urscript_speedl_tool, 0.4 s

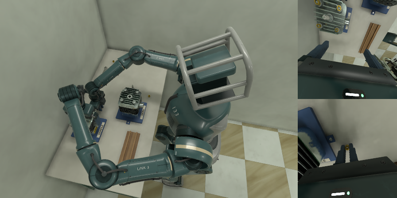R -292 982 565, 1 100 0, 23 0 97, 12. L -279 739 362, 0 100 0, 98 1 -21, 110. Base. Camera 1016, 1 84 54, 100 -1 0

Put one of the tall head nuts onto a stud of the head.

speedl(in_tool([-0.036, 0.036, -0.118, -0.01, -0.01, -1.58]), a=5) # right
rq_move(236) # right
speedl(in_tool([0.000, 0.000, 0.000, 0.00, 0.00, 0.00]), a=5) # left
rq_move(0) # left
set_base([0.000, 0.000, 0.000])
